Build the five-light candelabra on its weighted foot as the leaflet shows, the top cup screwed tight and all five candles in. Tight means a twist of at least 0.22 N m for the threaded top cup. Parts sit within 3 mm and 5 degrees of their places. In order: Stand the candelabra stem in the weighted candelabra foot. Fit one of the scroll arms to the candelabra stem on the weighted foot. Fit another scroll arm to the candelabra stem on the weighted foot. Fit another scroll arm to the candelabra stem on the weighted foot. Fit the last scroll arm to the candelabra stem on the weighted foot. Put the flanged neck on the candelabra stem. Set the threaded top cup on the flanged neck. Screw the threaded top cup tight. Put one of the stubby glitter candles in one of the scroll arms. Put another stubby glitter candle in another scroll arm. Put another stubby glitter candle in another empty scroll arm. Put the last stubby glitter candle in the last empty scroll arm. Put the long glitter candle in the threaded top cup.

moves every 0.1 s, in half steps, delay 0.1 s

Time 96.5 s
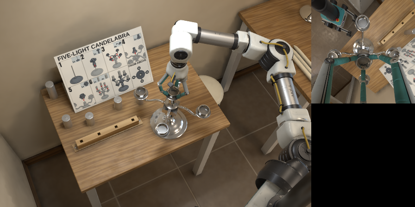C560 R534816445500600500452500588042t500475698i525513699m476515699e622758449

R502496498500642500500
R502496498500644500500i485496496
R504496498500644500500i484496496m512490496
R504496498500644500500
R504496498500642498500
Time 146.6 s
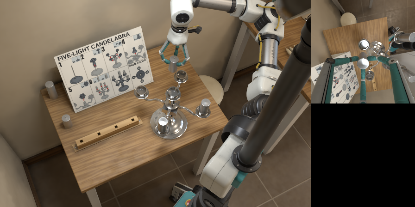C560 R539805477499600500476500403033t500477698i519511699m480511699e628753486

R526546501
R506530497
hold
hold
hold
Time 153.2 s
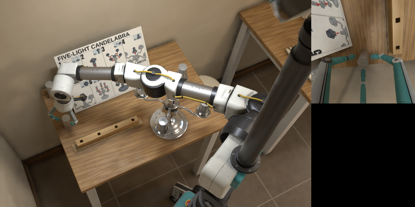C560 R417868440488599508475505403056t500465700i530517699m471517700e514779431

hold
hold
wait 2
Rt500503500i498499500m502498500
Rt500508500i493496500m507496500
Rt500512500i490495500m510494500
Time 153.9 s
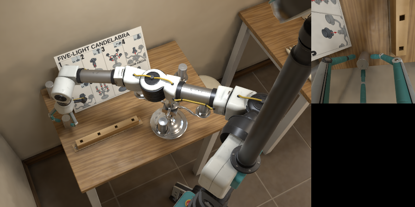C560 R417871440487599509475505403053t500467700i529516699m472516700e514781429

Rt500512500i490495500m510494500
Rt500512500i490494500m510494500
Rt500502499i498498499m504498498
Rt500507497i491494497m511493496
Rt500509496i489493495m513492494
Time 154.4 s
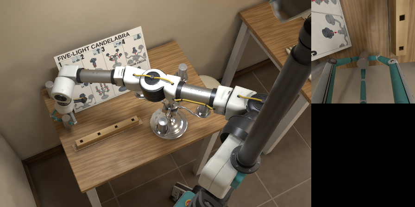C560 R417871440487599509475505403034t500478701i520512700m479513701e514781429

R502492496m512492496
R506470495
R513440493
R528404495
R546380495
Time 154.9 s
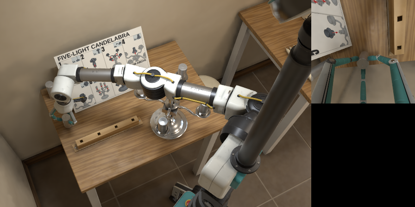C560 R417867440487599509475505403033t500478699i520512699m480512699e515778432

R564368499t500511497i486493496m514491495
R583370502t500512496i484492495m516490494
R599380508t500513496i484491494m517489494
R610390513
R620402518
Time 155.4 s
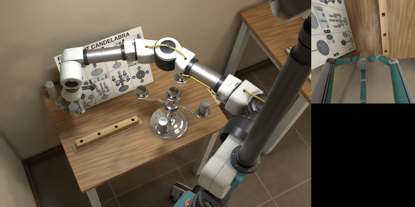C560 R430842441486599509475506403033t500478699i520512699m480512699e527762454

R627412521
R633424524
R637432526
R640438528e621464566
R642442530
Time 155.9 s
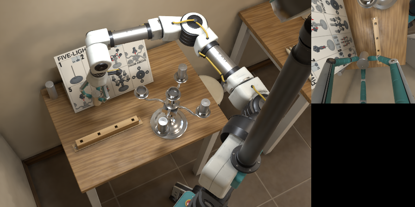C560 R457824446486599509475505403033t500478699i520512699m480512699e550751473

R642446530
R642446528
R640448528
R631454527
R603480522
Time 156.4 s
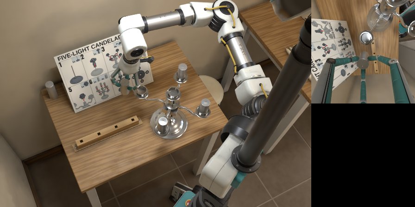C560 R490812454486599509475505403033t500478699i520512699m480512699e583745486

R566508513
R533518505
hold
hold
hold
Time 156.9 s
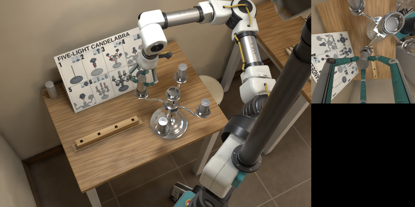C560 R502812457487599508475505403033t500478699i520512699m480512699e591747488

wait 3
R500498496
hold
hold
R498508498498500498500
R496518498496500496500
